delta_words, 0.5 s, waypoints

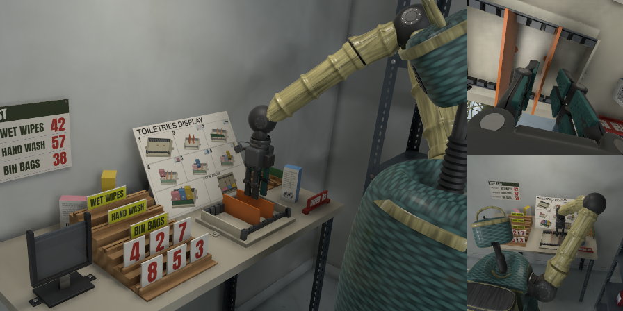R 112 566 1311, 0 100 0, 66 0 75, 30. Base. Camera 659, 2 33 94, 100 -7 0

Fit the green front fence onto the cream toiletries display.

R right 10 up 51 away 97 tipaway 0 B500500500
